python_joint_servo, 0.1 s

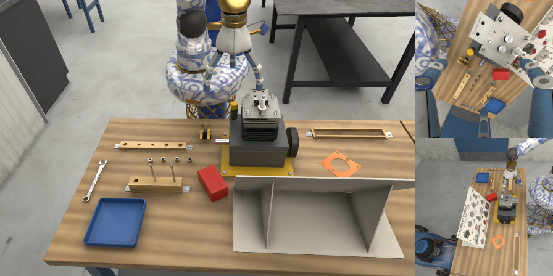R joints -38 7 -4 105 1 67 21, 384 220 1037, 0 0 -100, 98 21 0, 140, tips 0 -78 146, 67 39 146, -67 39 146. Torso joints 488. Base. Camera 1024 341 1450, -68 -22 -70, -26 96 -4
arm.servo_j([-0.656, 0.122, -0.068, 1.839, 0.012, 1.178, 0.372])
arm.gripper.move(0.140)
arm.move_thumb(0.000, -0.078, 0.146)
arm.move_index(0.067, 0.039, 0.146)
arm.move_middle(-0.067, 0.039, 0.146)
torso.move(0.488)
base.move(0.000, 0.000, 0.000)

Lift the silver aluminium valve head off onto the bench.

arm.servo_j([-0.689, 0.134, -0.043, 1.822, 0.011, 1.183, 0.431])
arm.move_middle(-0.068, 0.039, 0.146)
